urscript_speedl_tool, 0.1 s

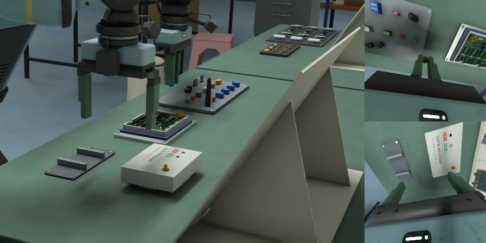R -92 298 959, 1 100 0, 92 -1 -38, 109. L -8 338 1398, 0 100 0, -38 -1 -93, 14. Base. Camera 412, 1 30 95, 100 -5 0

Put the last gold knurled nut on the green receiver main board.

speedl(in_tool([0.000, 0.000, 0.000, 0.00, 0.00, 0.00]), a=5) # right
rq_move(1) # right
speedl(in_tool([0.075, 0.224, -0.055, 0.00, 0.00, 0.00]), a=5) # left
rq_move(255) # left
set_base([0.000, 0.000, 0.00])
